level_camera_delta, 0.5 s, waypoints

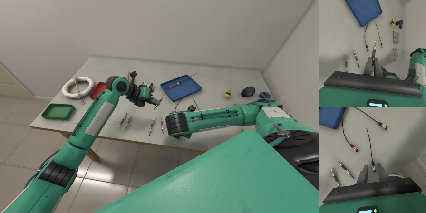R 109 593 336, 24 89 39, 86 0 -52, 28. L -15 491 428, 70 69 18, 70 -63 -33, 7. Camera 1463, 0 77 64, 100 0 0

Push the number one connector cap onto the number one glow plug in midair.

R499507500500500500500 L504497501498500497493
